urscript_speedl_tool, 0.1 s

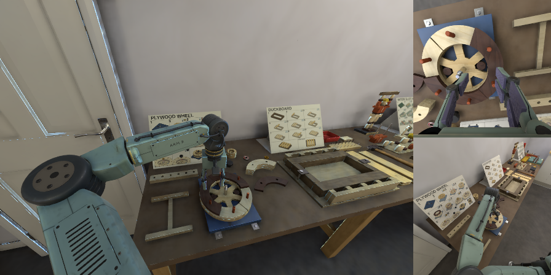R 27 429 393, 1 100 0, -100 1 -4, 55. Base. Camera 535, 0 49 87, 100 0 0

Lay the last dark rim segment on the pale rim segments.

speedl(in_tool([-0.093, -0.195, -0.005, 0.00, 0.02, 0.88]), a=5)
rq_move(138)
set_base([0.000, 0.000, 0.00])
